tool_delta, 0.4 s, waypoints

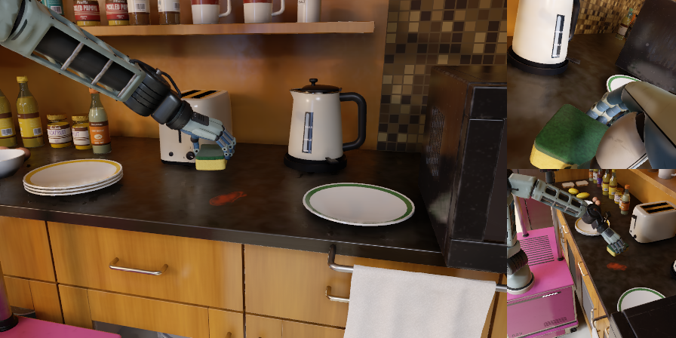R -91 250 914, 12 91 39, 99 -14 3, 54, tips 13 4 105, 17 71 106, 3 70 106, -11 67 103, -23 68 91. Camera 353, 0 30 95, 100 1 0

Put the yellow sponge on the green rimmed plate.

R464597500500500500485t499505500i500498500m500500500r500498500l500499500
